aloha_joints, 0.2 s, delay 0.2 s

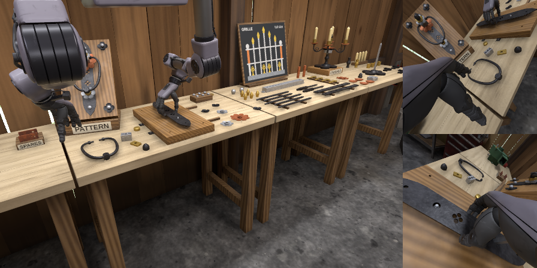R joints 2 8 87 43 -94 -89, 360 -236 880, -7 -4 -100, -2 100 -4, 52, tips 15 13 124, 24 80 126, 5 80 126, -14 81 122, -33 73 109. L joints -55 1 137 22 -51 -37, 160 220 974, 0 0 -100, -88 48 0, 96, tips 15 12 123, 26 -105 124, 5 -106 125, -16 -106 122, -40 -102 103. Torso joints 663. Base. Camera -742 254 1323, 77 -47 -43, -53 -85 -3
[-0.958, 0.013, 2.393, 0.383, -0.883, -0.648, 1.00, 0.015, 0.012, 0.123, 0.026, -0.105, 0.124, 0.005, -0.106, 0.125, -0.016, -0.106, 0.122, -0.040, -0.102, 0.103, 0.037, 0.148, 1.522, 0.751, -1.632, -1.555, 0.54, 0.015, 0.013, 0.124, 0.024, 0.080, 0.126, 0.005, 0.080, 0.126, -0.014, 0.081, 0.122, -0.033, 0.073, 0.109, 0.663, 0.000, 0.000, 0.000]

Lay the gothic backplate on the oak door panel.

[-0.957, 0.012, 2.392, 0.383, -0.883, -0.649, 1.00, 0.015, 0.012, 0.123, 0.026, -0.105, 0.124, 0.005, -0.106, 0.125, -0.016, -0.106, 0.122, -0.040, -0.102, 0.103, 0.045, 0.146, 1.492, 0.748, -1.617, -1.572, 0.38, 0.018, 0.048, 0.115, 0.023, 0.061, 0.122, 0.005, 0.069, 0.123, -0.015, 0.076, 0.122, -0.033, 0.074, 0.109, 0.663, 0.000, 0.000, 0.000]
